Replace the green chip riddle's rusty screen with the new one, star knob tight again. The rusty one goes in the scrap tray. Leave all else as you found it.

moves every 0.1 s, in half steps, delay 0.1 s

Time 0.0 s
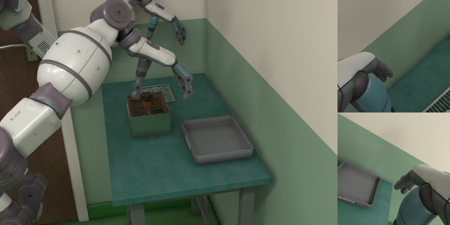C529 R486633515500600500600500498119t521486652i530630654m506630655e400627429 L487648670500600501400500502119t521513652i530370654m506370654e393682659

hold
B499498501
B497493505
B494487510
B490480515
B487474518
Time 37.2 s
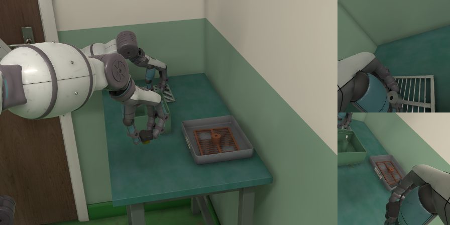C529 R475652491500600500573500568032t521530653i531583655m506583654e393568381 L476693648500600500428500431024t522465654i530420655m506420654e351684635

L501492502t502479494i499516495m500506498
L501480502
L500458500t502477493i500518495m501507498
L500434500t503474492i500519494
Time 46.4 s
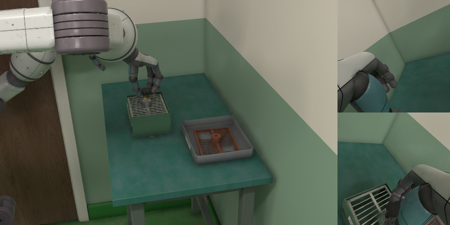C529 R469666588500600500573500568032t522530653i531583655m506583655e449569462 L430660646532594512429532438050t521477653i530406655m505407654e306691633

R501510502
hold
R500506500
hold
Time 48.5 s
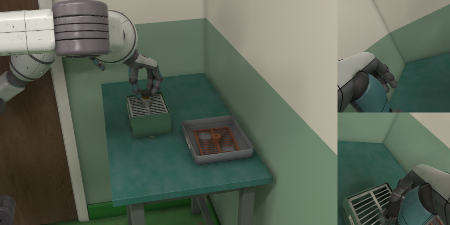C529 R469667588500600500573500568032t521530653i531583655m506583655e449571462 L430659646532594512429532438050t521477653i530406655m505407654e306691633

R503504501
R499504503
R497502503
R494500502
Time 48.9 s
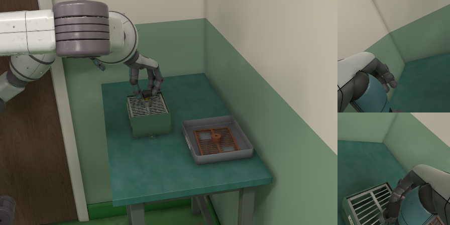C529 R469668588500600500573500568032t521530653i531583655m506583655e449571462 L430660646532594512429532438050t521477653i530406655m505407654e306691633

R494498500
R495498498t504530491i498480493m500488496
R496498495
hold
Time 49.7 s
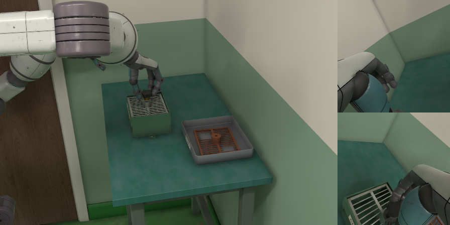C529 R469668588500600500573500568032t521531653i530584655m505584655e449571462 L430660646532594512429532438050t521477653i530406655m505407654e306691633

hold
hold
R499500498500516500500
R499502498500536500500
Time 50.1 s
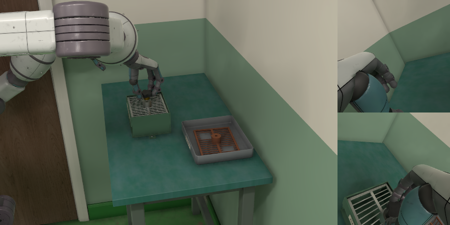C529 R469668588500600500573500568032t521531653i530584655m505584655e449571462 L430660646532594512429532438050t521477653i530406655m505407654e306691633

R500504500498560501500e507516540
R499504503498578501500
R499504503498594501500
R501504502498602501500t501529492e508526596
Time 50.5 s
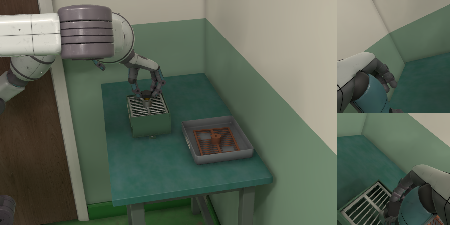C529 R470669588499600500593500537032t522531653i530584655m505583655e450575469 L430659646532594512429532438050t521477653i530406655m505407654e306691633

R501504502497604499500
R501504502497604499500
R502504499498604501500
R501504497496604501500e491526592
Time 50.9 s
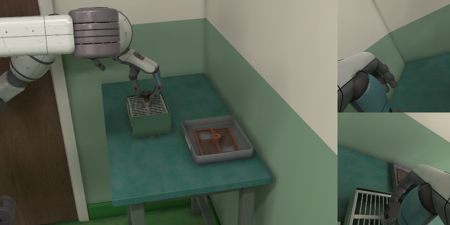C529 R470669589500600501591501460032t521531653i530583654m505583655e451583491 L430659646532594512429532438050t521477653i530406655m505407654e306691633

R499506498496604501500e486476602
R499504498496606501500e483444604
R499496498498606501500e482448586
R499488498498598501500e484460569
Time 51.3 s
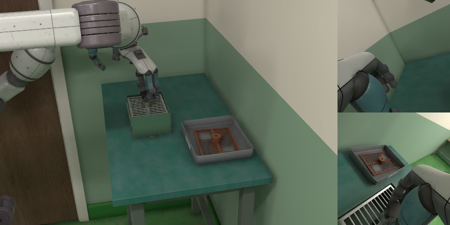C529 R471669588500600501550501413032t521530653i530583654m505583654e449578505 L430659646532594512429532438050t521477653i530406655m505407654e306691633

R500486500498564501500e488472541
hold
hold
hold
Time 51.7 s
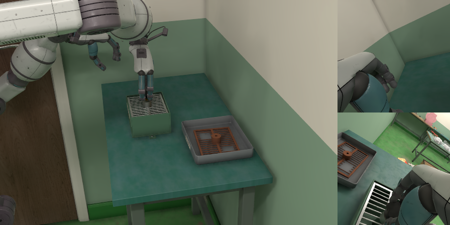C529 R471668588500600500505500400032t521531654i530583654m505583655e447574514 L431660646532594512429532438050t521477653i530406655m505407654e306691633

R498488501
R497490499t501515497i500489498m501494498
R494494496t500499500i500499500m500499500
R493496494i500501500m500501500
R495498493
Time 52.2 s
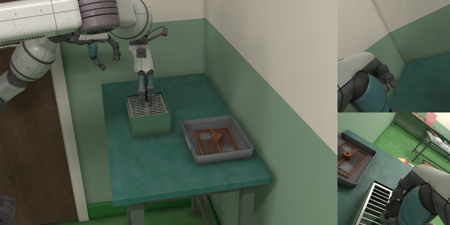C529 R471668588500600500505500400035t521528654i530584655m505583655e447573513 L430659646532594512429532438050t521477653i530406655m505407654e306691633

R497500493t499501500i499501500m500502500
R499502492t499501500i500501500m500502500
R503502492t499498499i500505500m500505500
R510502492t499496499i500508500m500508500
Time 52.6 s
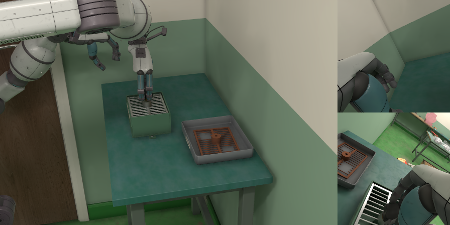C529 R470667587500600500505500400040t521525654i529585655m505585655e447573513 L430660646532594512429532438050t521477653i530406655m505407654e306691633

R518502486t500497498m501508499
R530502478
R531502464t502502499m501502500 L500500500
R523502448t502505499
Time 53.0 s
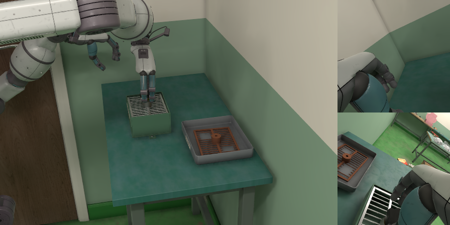C529 R474668585500600500505500400055t520517653i529593655m505593654e448573511 L430660646532594512429532438050t521477653i530406655m505407654e306691633

R498502441t501508500
R469502443t498510500m500499500
R444502466t495510500
R430502497t490505500
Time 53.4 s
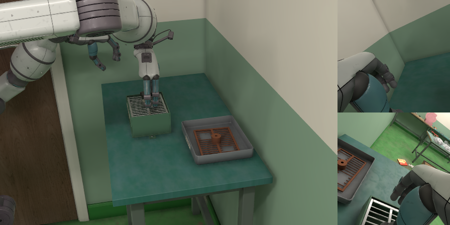C529 R475668574500600501504501400051t530522653i529593655m506594655e450571501 L431660646532594512429532438050t521477653i530406655m505407654e306691633

R441502532t490499500
R464504557t492494501
R499506563t496492501
R530504555498498501500t500490501
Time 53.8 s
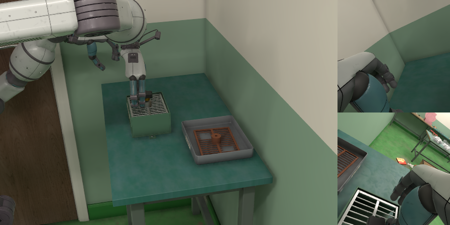C529 R464667578500600501505501400041t518532652i529593655m506593655e449572503 L430659646532594512429532438050t521477653i530406655m505407654e306691633

R552504529t503491501e491502538
R562502499t506494501
R552502469t507499501
R533504446t508504500
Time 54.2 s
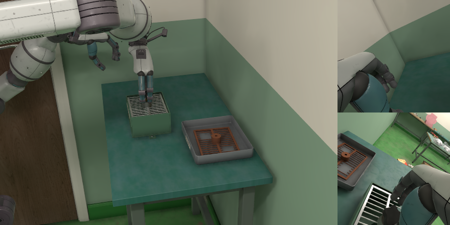C529 R472668585500600500506500400056t515516653i529593655m506593655e448573511 L430660646532594512429532437050t521477653i530406655m505407654e306691633

R501502437t505508500
R469502443t501512499
R444502468500498500500t496512499
R432502501t492507499
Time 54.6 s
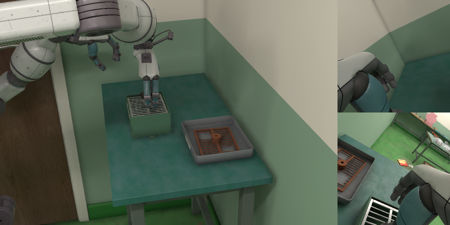C529 R475668574500600500505500400053t531520654i529593655m506593655e450571501 L431660646532594512429532438050t521477653i530406655m505407654e306691633

R440502534t490500500
R464504557t490494501
R499506563t493490501
R532506554t498488502
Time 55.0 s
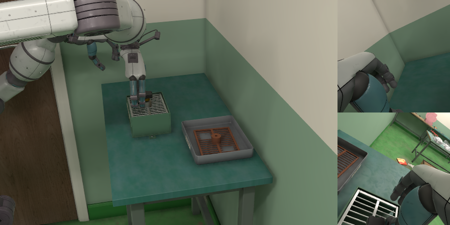C529 R464668579501600501506501400041t518532652i529593655m506593655e449572507 L430659646532594512429532438050t521477653i530406655m505407654e306691633

R553504531t502489501
R562504499t506493501
R552502469500500500500t507498501
R532502444t508503500
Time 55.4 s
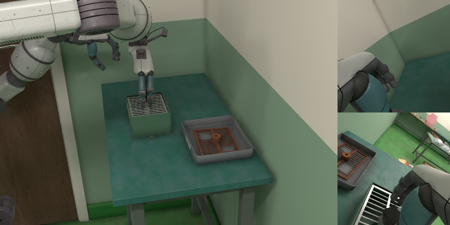C529 R474668584500600500506500400058t516515653i529593655m506593655e448573510 L430660646532594512429532437050t521477653i530406655m505407654e306691633

R501502437t505508500
R469504443500498500500t501512499e509482445
R444502468t496512499
R430502502t492507499
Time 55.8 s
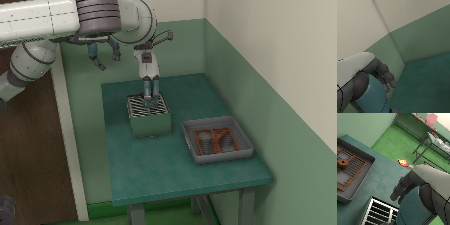C529 R475668574500600500506500400054t531519653i529593655m506593655e450571501 L431660646532594512429532438050t521477653i530406655m505407654e306691633

R440502534t490500500
R465504559t490494501
R500506565t493490502
R533506556t498488502
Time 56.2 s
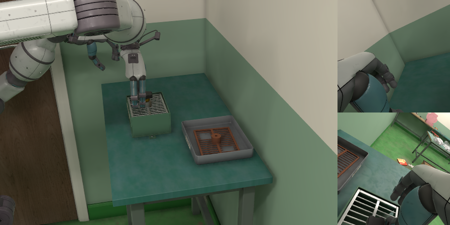C529 R464668579500600501507501400041t518532652i529593655m506593655e449572507 L430659646532594512429532438050t521477653i530406655m505407654e306691633

R554504528t502490501
R561502497t506494501
R551502467t507498501
R532502444t507503500
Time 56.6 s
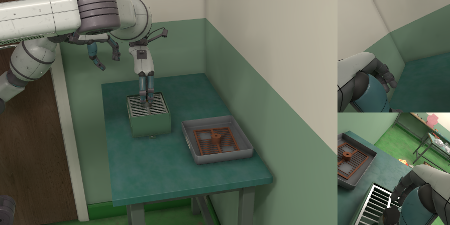C529 R473668585499600500507500400056t515517653i529593655m506593655e448573511 L430660646532594512429532437050t521477653i530406655m505407654e306691633

R499504438t505507500
R467504444500498500500t500511499
R443502469t496511499
R430502502t492507499
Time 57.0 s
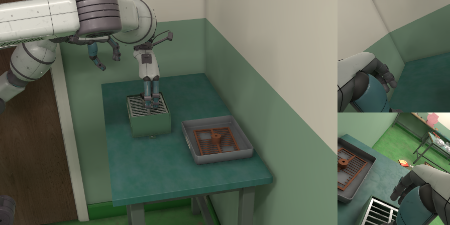C529 R475668574500600501506501400054t532519654i529593655m506593655e450572501 L431660646532594512429532438050t521477653i530406655m505407654e306691633

R440504534498496501500t490500500e495498530
R465506559t490494501
R497506563t493489501
R523506553t497488502
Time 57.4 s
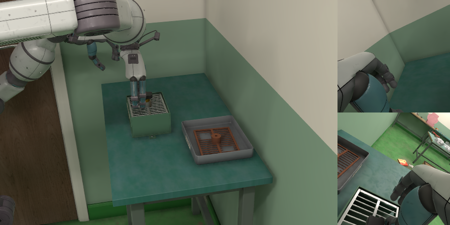C529 R464668579500600500508500400041t518532652i529593655m506593655e449572507 L430659646532594512429532438050t521477653i530406655m505407654e306691633

R534504538t502488501
R531504529t506491501
R520504518t508496501
R506502510t504501501
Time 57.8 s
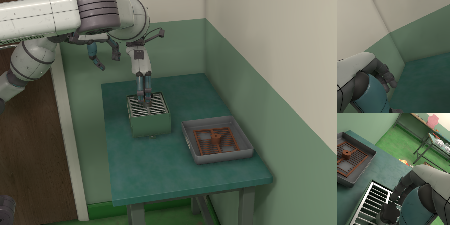C529 R470669587500600500508500400054t518519653i529593655m506593655e447574514 L430659646532594512429532438050t521477653i530406655m505407654e306691633

Rt502504500
hold
hold
R502502499500486500500t501502500i500497500m500498500
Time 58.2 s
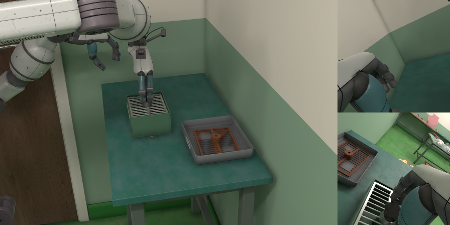C529 R470669588500600500508500400051t521521653i529593655m506593655e447574514 L430659646532594512429532438050t521477653i530406655m505407654e306691633

R500500500500474500500t500505500i500494500m500494500
R500500500500466500500i500494500
R498500501500468500500t500505500i500494500m500494500
R498500501500484500500t500504500i500494500m500494500
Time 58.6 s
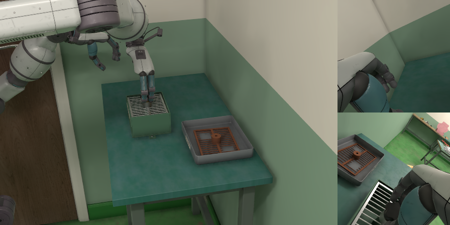C529 R471669588500600500526500403041t521526653i529588655m506588655e447571512 L430659646532594512429532438050t521477653i530406655m505407654e306691633

R500500500500500500500t500499500i500494500m500494500
R500500500500512500500t500499500i500498500m500494500
R500500500500520500500t501507499i500495499m500498499
R500500500500538500500t502519496i500489497m500496498
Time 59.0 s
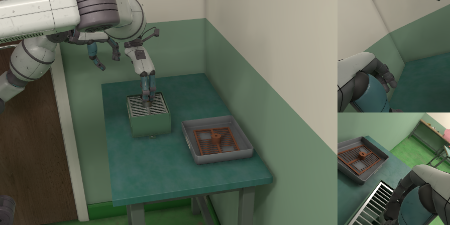C529 R471669587500600500525500403037t521525654i530584655m506583655e447572513 L430660646532594512429532438050t521477653i530406655m505407654e306691633

R500500500500556500500t503529492i500482494m500493496
R499500498500580500500t504531492i499481494m500492497
R497500497500598500500t507529492e500540504
R496500495501606502500t510529492m501491497
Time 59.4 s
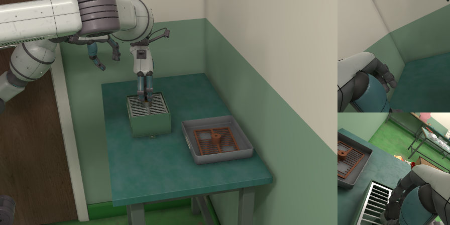C529 R471669588500600500491500400032t516529652i531582655m505583654e447577514 L430660646532594512429532438050t521477653i530406655m505407654e306691633

R495500498501606502500t513529492
R495500498501592502500t515529492
R494500500500574500500
R494500500500558500500t518529493
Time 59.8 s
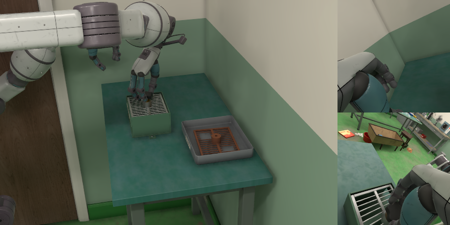C529 R471669587500600500430500429032t512529652i531581654m506583654e448584512 L430660646532594512429532438050t521477653i530406655m505407654e306691633

R496500501501548502500
R496500501503540501500t519530492
R496500501503532501500
Rt521530492
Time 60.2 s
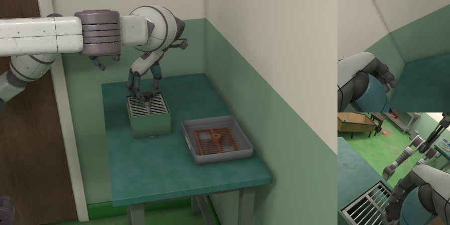C529 R470669587500600500410500457032t512529652i531581654m506583654e449587506 L430660646532594512429532438050t521477653i530406655m505407654e306691633

hold
R497500503500506500500t523531492
hold
Rt524531491
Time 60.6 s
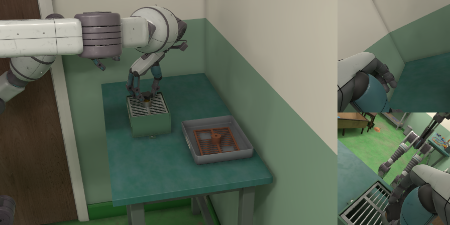C529 R470669587500600500408500461032t512529652i532580654m506583654e449587506 L430660646532594512429532438050t521477653i530406655m505407654e306691633

Rt513516497i498492497m500495498
R497498503502500499500t499500500i500499500m500499500
Rt499500500i500501500m500501500
R497498503500506500500t499500500
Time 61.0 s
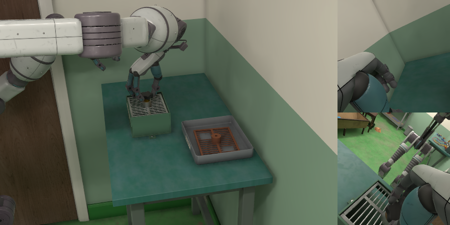C529 R470669587500600500409500459035t512527653i532581655m506584655e449587505 L430660646532594512429532438050t521477653i530406655m505407654e306691633

R499492503500510500500t500500499i500501500m500501500
R499484503i499501500m500501500
R498464501t501496500i499505500m500505500e502474493
R500442500t506494501i499510500m500508500e502462493
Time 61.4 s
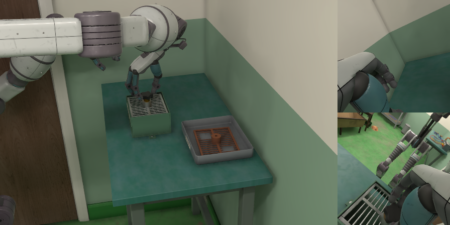C529 R470667587500600500407500463038t512526652i532585655m506585655e449587505 L430660646532594512429532438050t521477653i530406655m505407654e306691633

R497426493500494500500t508492501i498514499m500511500e503454486
R486424480500480500500t507492501i499512500m500511500e505452479
R475426465500468500500t504491500i499510500m500511500e505448468
R466432451500462500500t502491500i500508500m500510500
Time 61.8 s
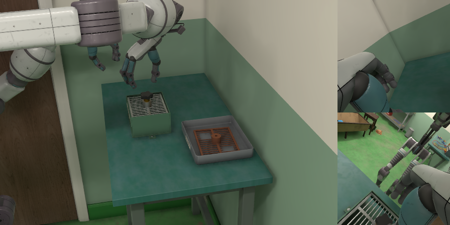C529 R468653585501600500410501455060t519518653i530599655m506597655e450578502 L430660646532594512429532438050t521477653i530406655m505407654e306691633

R458452441499462503500
R455466440499462503500e500446451
R462476446498468501500t501499500e496436463
R471484460498478501500e495452472
